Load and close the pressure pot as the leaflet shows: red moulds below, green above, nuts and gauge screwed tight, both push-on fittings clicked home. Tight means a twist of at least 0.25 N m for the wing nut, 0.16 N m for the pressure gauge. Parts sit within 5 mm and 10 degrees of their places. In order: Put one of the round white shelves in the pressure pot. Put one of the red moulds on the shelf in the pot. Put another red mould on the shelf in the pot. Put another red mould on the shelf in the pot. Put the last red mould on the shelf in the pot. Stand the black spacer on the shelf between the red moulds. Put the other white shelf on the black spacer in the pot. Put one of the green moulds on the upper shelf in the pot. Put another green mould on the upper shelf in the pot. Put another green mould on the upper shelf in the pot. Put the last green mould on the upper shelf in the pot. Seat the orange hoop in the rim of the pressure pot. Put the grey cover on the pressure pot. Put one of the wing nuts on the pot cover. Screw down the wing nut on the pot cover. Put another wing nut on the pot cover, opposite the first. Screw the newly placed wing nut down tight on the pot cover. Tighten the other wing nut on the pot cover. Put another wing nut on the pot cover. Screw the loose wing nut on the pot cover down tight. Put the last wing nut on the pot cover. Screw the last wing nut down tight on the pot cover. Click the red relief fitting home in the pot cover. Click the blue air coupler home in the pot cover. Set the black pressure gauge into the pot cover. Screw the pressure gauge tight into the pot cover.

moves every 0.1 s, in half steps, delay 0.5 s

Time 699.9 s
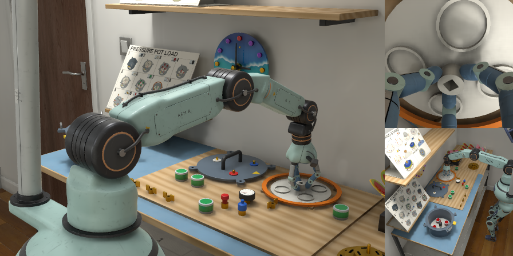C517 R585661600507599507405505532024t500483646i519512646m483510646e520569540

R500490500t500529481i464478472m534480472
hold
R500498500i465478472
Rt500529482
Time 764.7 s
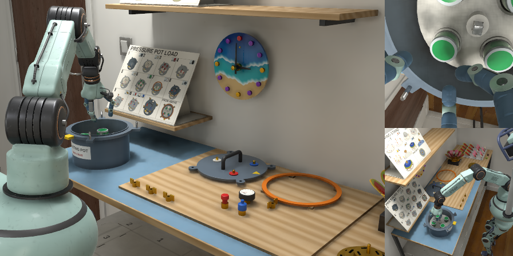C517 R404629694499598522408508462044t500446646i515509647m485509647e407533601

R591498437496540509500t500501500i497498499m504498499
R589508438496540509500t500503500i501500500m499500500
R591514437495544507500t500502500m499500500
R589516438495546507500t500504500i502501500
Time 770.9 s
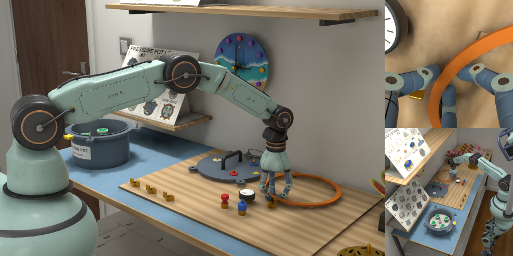C517 R561663585500600499585500552022t500480647i516510647m485509647e489561557

Ri495496500m505496499
Ri495496499
Rt500504498i498498498m503497498
Rt500519491i481488485m520487484
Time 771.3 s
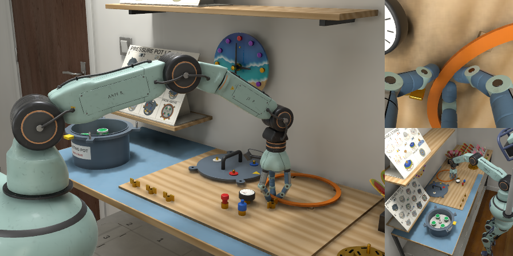C517 R561663585500600499585500552015t500479647i511507647m490506647e489561557

Rt500532481i466480467m535479465
Rt500540471i460476451m541475448
Rt500539472i461476453m540476450
Rt500538473
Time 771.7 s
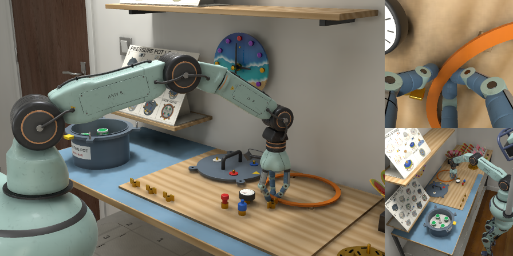C517 R561663585500600499585500552010t500478648i508505648m494505648e489561557

hold
hold
R500480500
R498456497500498500500
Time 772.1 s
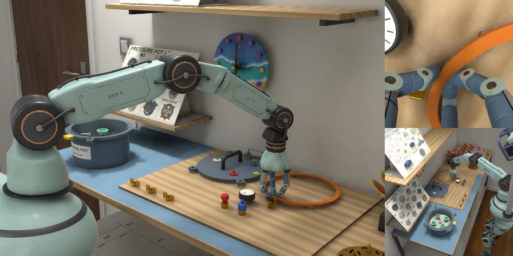C517 R561663585500600499585500552005t500481646i505504645m496504646e489561557

R485436481500494500500
R467426466500492500500
R447434447500488500500t500536474
R433448439500484500500
R419458454501482502500
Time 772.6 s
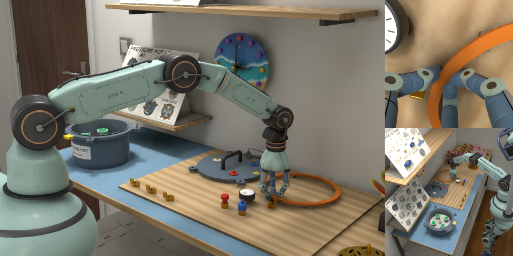C517 R561662585500600499585500552005t500481646i505505645m496504646e488560557

R406460480501482502500
R401462508500480500500
R401466528498478501500
R403470544498478501500
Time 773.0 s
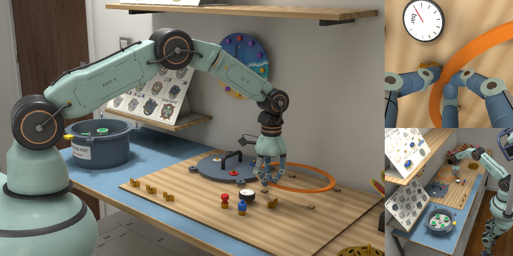C517 R554648578500600499582500558005t500482645i505505645m496504646e483542553

R407472551501478502500
R408472557501478502500
R412474559501478502500
R413476561501476502500
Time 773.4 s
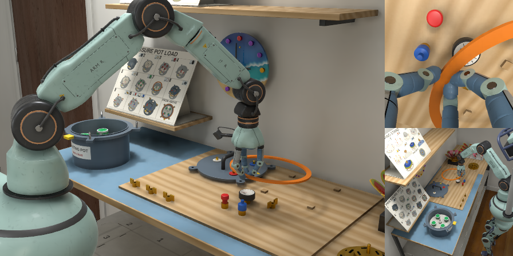C517 R535639573501600500573499568005t500482645i505505645m496504646e470522549

R414476563500476500500
R415476564500476500500
R415476564501476502500
R416476563501476502500
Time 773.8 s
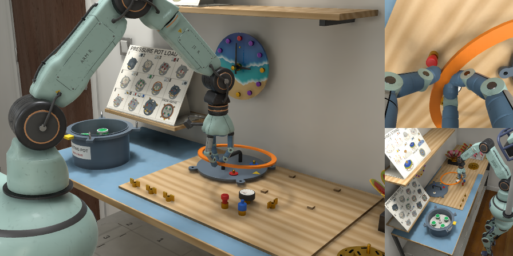C517 R514633583501600500561500579005t500482645i505505645m496505646e457512553

R416476563501476502500
R415476564501476502500
R416476563501476502500
R416476563501476502500
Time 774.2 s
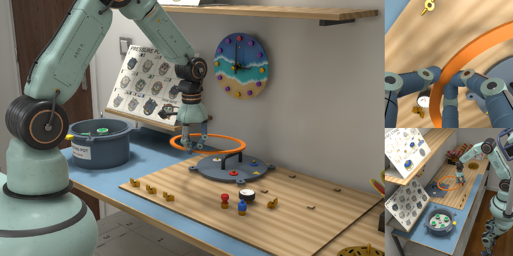C517 R496627597501600499546500589005t500482645i505505645m496505646e445506556

R415476564501476502500
R415476564501476502500
R416476563501478502500
R416476563503478501500
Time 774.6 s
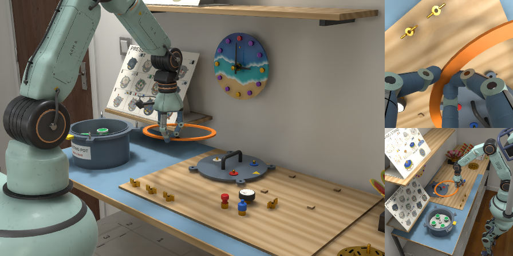C517 R477622611501600499529500596005t500482645i505505645m496505646e435503559

R415476564503478501500
R413478565501480502500
R415482564501482502500
R413488565501482502500
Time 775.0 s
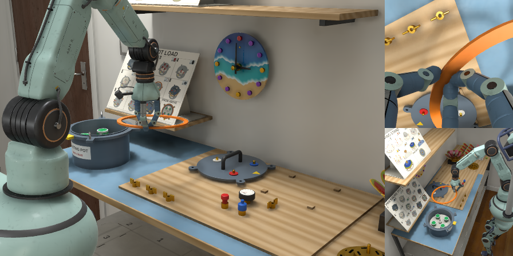C517 R458617625500600499511501599005t500482645i505505645m496505646e427502562

R416496563501482502500
R424514557501484502500
R434530549501486502500
R460534532503490501500
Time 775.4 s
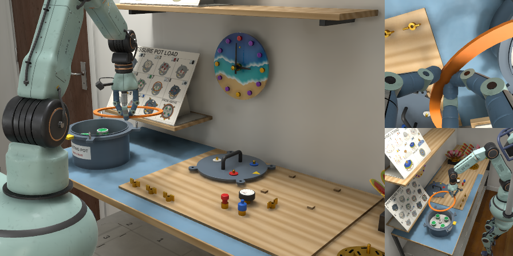C517 R440612639501600499495501600005t500482645i505505645m496505646e421503567

R483530514503494501500
R498516501
R502506499
hold
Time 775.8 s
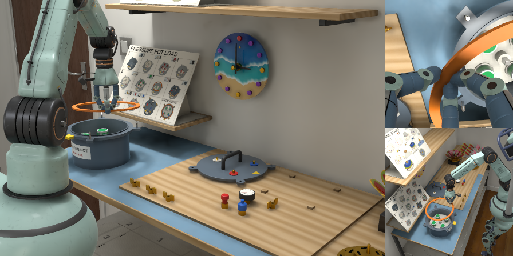C517 R422612652500600499481501598005t500482645i505505645m496505646e415508576

hold
R499514498503500501500
R501530497504500500500
R501540497506500499500
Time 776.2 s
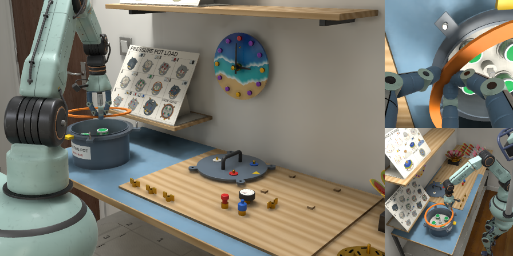C517 R416618657500600499476501597005t500482645i505505645m497505646e413511581

R501542497507500501500
R499532498507500501500
R501522497
R501516497
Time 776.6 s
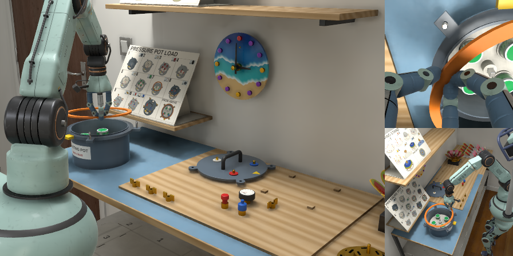C517 R416619657500600500477500597005t500482645i505505645m496505646e413512582

R501514497503500501500
R500512496
R502512495502500499500
R502512495502500499500
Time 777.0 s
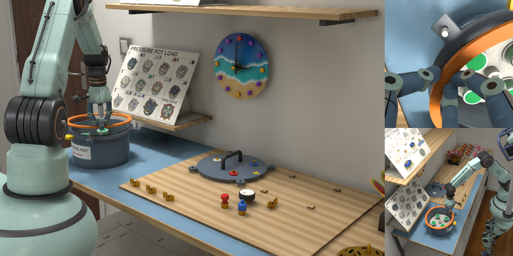C517 R416627656500600504477496597005t500482645i505505645m496505646e413513583

R500510496
R501504497503502501500
hold
hold
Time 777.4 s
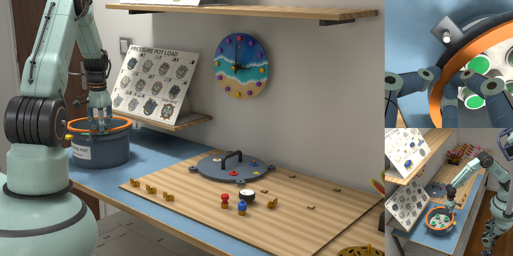C517 R416631655500600506477495597005t500482645i505505645m496505646e414513584

hold
R500502500t500532478i465477460m536476457
Rt500517490i482488482m518487481
Rt500498500i508503499m490503498
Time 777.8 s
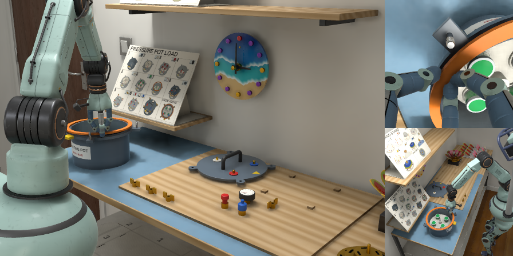C517 R416633655501600507477494597005t500482645i505505645m497505646e414514584

Rt500490502i518508501m479509501
Rt500489502m479508502
Rt500490502i516507503m481508503
Rt500497501i512506502m491504501
Ri509505502m498501500
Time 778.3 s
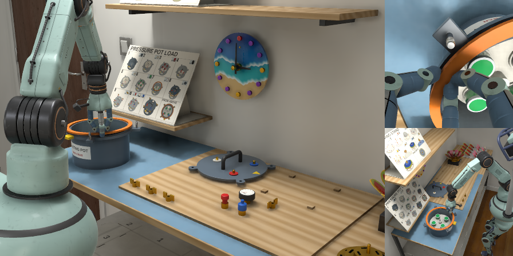C517 R416633654500600507477493597007t500482645i506506645m496505645e414513584

Rt500502500i508504502m502499500
Rt500501499i506503501
Ri499500500
Ri496498500
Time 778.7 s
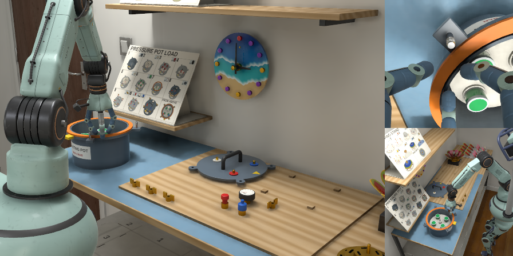C517 R417633655500600507477493597040t500470647i521512646m475514647e414513584

R500492500i495497499
R500472500
R498454513497512499500
R492446534495536498500
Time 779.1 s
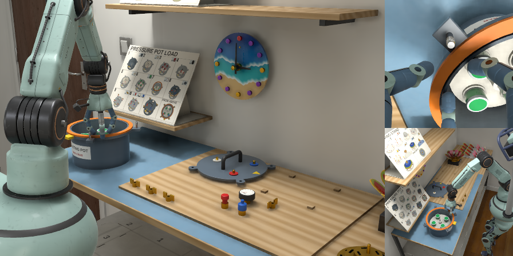C517 R417633655500600507477493597045t500472647i529517647m475514647e414513584

R487452554493554499500
R484464564494564497500
R485476566493568495500
R485482566494568494500
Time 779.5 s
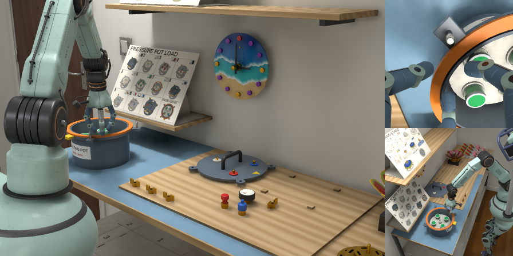C517 R417629655501600507478493597041t500472646i525514646m476514647e414512582

R485486566497566495500
R485492563497558495500
R489498550497544495500
R493508532500530496500
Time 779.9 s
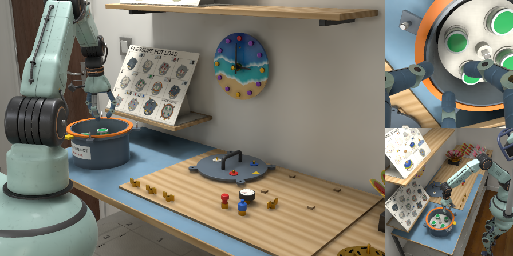C517 R414619666504600501519499598040t500472646i524514646m476514647e411516587

R497510515501514497500
R498504505
hold
R500500500
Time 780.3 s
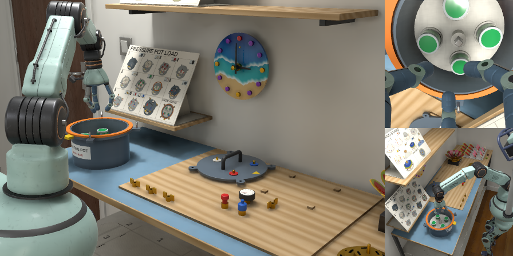C517 R411617680507600494561501579040t500472646i524514646m476514647e408529598

hold
R504492500
R511480499500498500500
R534480490501492502500
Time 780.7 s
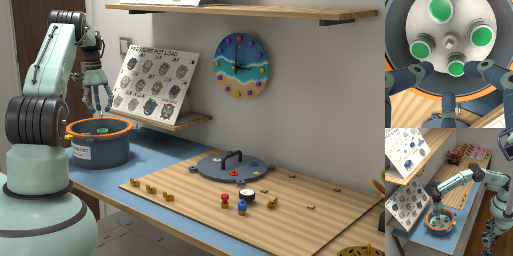C517 R410618683508599493568500573040t500472646i524514646m476514647e407536603

R567494480501482502500
R594508475499474503500
R600516473499468503500
R598520474500468500500
R599522472500466500500
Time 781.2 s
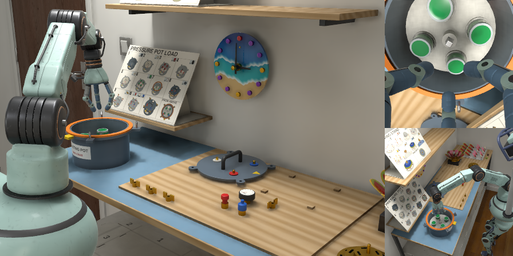C517 R411616683508599493568500574040t500472646i524514646m476514647e407535602

R595522474500464500500
R594522475500464500500
R589524475500464500500
R589524475500464500500
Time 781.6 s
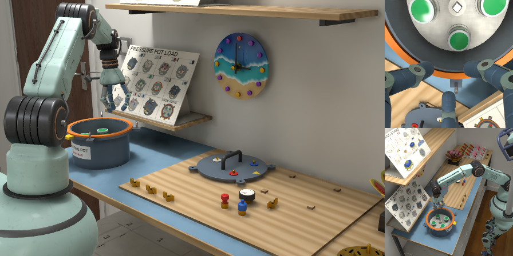C517 R429617678507600495554501584040t500472646i524514646m476514647e416530598

R586522477500464500500
R584520478500464500500
R584520478500464500500
R586522477502464499500
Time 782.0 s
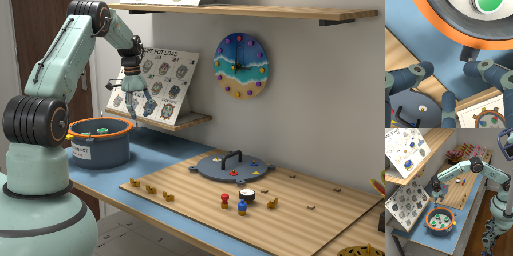C517 R449622672508600497530501595040t500472646i524514646m476514647e426528595

R586522477502464499500
R586522477500464500500
R587522476499464498500
R587522476501464497500
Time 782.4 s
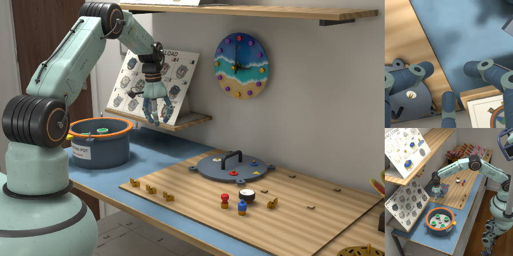C517 R469627667507600499503501600040t500472646i524514646m476514647e435530593

R591522474501464497500
R595524474501464497500
R597526473501464497500
R597530473501466497500
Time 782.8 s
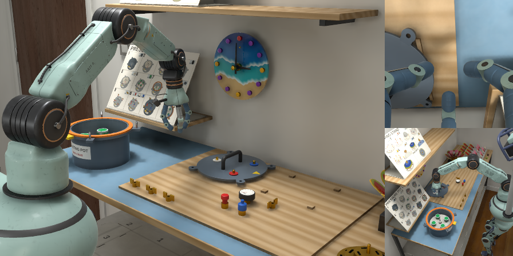C517 R488632662507600502475500597040t500472646i524514646m476514647e445534591

R592530476501470497500
R582532479501474497500
R565530481501480497500
R540524489502488499500
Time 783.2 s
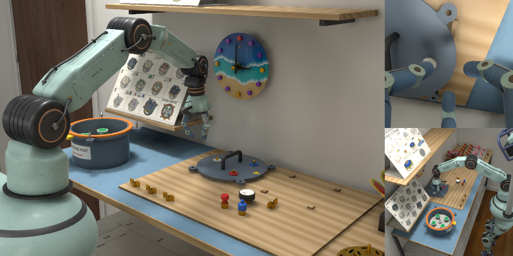C517 R507636656507600505450500587040t500472646i524514646m476514647e455541588

R519514496
R504506500499498498500
hold
hold
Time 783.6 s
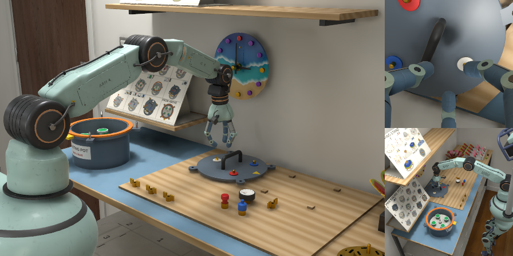C517 R527643651507600507432500573040t500472646i524514646m476514647e466554586

R500500500
R500506500
R499518498
R499528498503500501500
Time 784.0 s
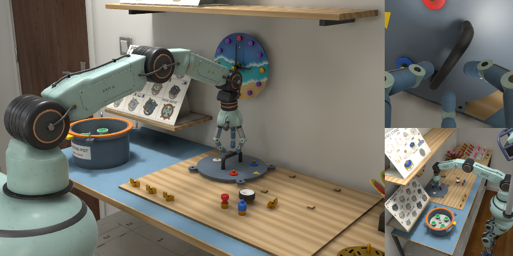C517 R533647649507599507428500569040t500472646i524514646m476514647e469560586

R499534498
R500532500
R500524500
R500514500
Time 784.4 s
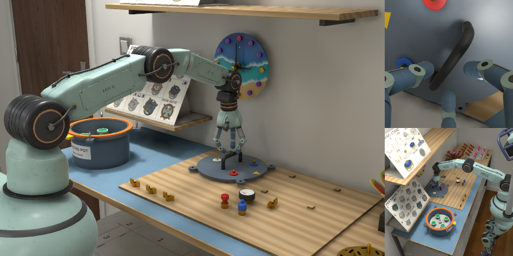C517 R533648649507599507427500569040t500472646i524514646m476514647e469560586

hold
hold
hold
Rt500504500i496498500m505497499
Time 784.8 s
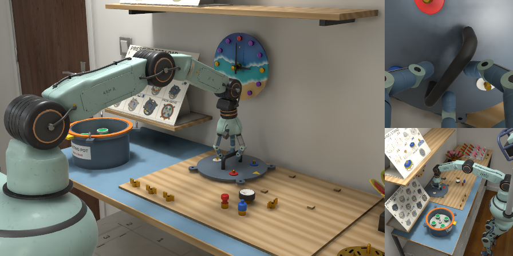C517 R533654649507599508427499569040t500472646i524514646m476514647e470563586

hold
Rt500504500m505498500
Rt500504500i496498500m504498500
Rt500504500i496498500m504498500
Rt500504500i496498500m504498500
Rt500504500i496498500m504498500
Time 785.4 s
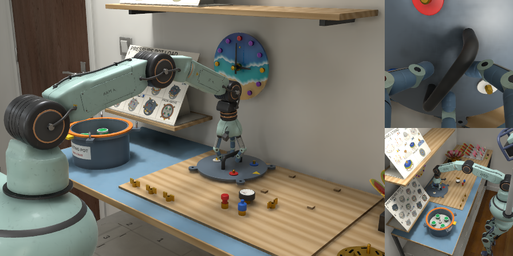C517 R533655649507599508427499569039t500472646i524513646m476513647e470564586

Rt500504500i496498500m504498500
Rt500504500i496498500m504497500
Rt500504500i496498500m504497500
Rt500504500i496498500m504497500
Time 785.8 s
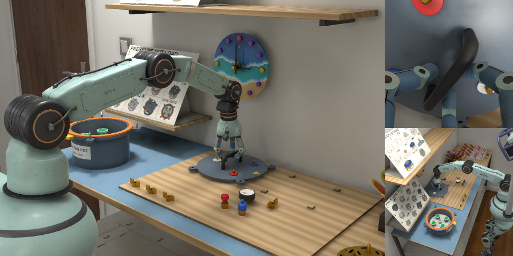C517 R533655649507599508427499569028t500478646i519511646m482510646e470564586

Rt500504500i496497500m504498500
Rt500504500i496497500m505498500
Rt500504500i496497500m505498500
Rt500501500i496498500m505497500
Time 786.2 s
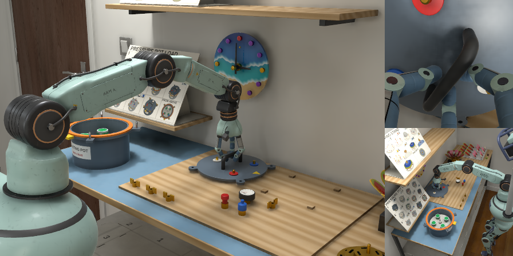C517 R533655649507599508427499569018t500483646i515509646m486508647e470564586

Rt500499500i495498500m504497500
Ri495497500
Rt500509496i490495494m511494493
Rt500524486i473485476m528484475
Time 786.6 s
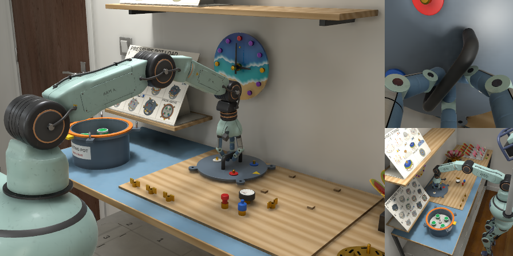C517 R533655649507599508427499569008t500487646i511506647m491505647e470564586

Rt500535474i462479456m540478454
Rt500536471i460479452m541477449
R500498500t500534472i461480454m540478451
hold
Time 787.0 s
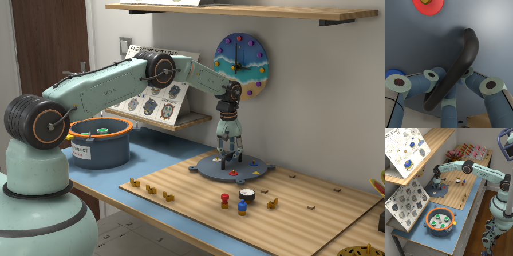C517 R533655649507599508427499569003t500487647i507504648m494503648e470564586

Ri461480455
Rm540477451
hold
hold
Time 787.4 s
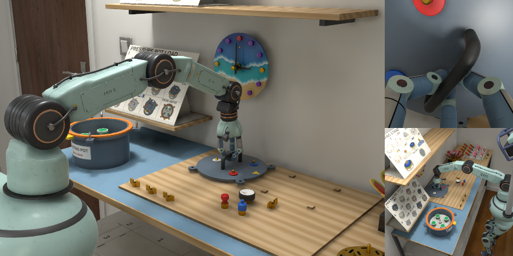C517 R533656649507599508427499569000t500492645i505501645m496502646e470564586

hold
hold
R500494500
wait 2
R499482498
R499470498
R500454500i461480456
R500446500i461479454
R499444498
R499460498
R497478499
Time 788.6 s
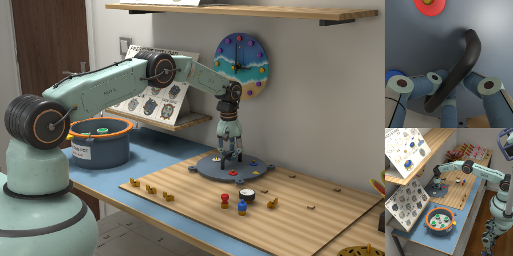C517 R533655649507599508427499569000t500492645i505501645m496502646e470563586

R497490499
R499490498
hold
hold
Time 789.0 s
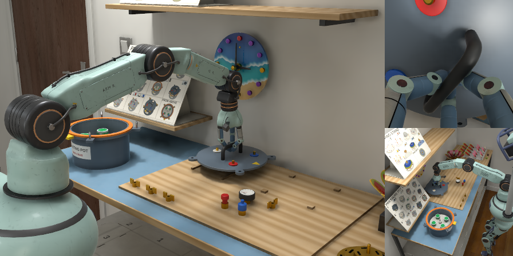C517 R533646649507599509427499569000t500492645i505501645m496502646e469559585

hold
R496492498
R496494498
hold
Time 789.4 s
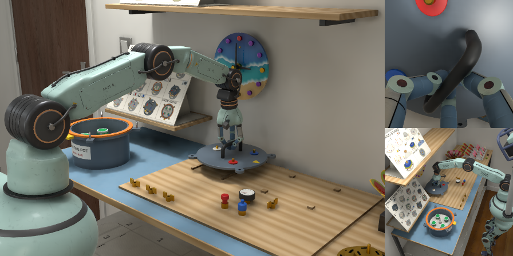C517 R533645649507599508427499569000t500492645i505501645m496502646e469558585

hold
hold
R499472498
R494450494499502498500
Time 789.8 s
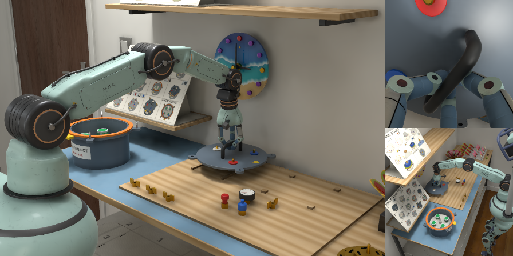C517 R533645649507599508427499569000t500492645i505501645m496502646e469557585

R478430478500510500500
R457426457498518501500
R440434440498524501500
R429450435499528503500
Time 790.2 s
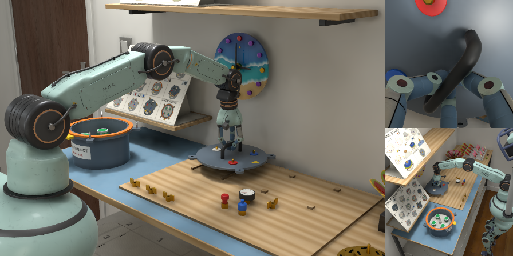C517 R533646649507599508427499569000t500492645i505501645m496502646e469557585

R414460454498530504500
R404462481498530504500
R399464504498530501500
R398466519498532501500
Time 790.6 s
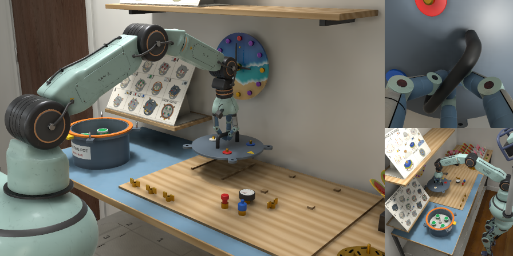C517 R527633643508599507434500575000t500492645i505501645m496502646e465544581

R399468529498534504500
R401470536498536504500
R404470541499536503500
R406472544498534501500
